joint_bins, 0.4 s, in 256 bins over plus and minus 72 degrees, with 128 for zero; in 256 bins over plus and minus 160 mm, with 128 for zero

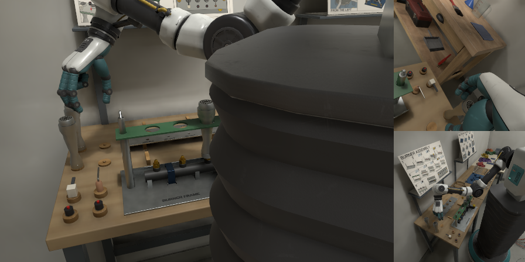R joints 34 0 79 36 -99 -63, 540 -125 178, -1 1 -100, 29 96 0, 53, tips 15 13 125, 24 81 126, 7 81 125, -10 40 66, -21 39 60. Torso joints 462. Base. Camera 50 298 393, 42 -79 -44, -89 -46 -2

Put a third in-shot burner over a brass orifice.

148 124 87 123 150 122 143 128 128 128 128 128 128 128 128 128 128 128 128 128 128 128 128 128 128 128
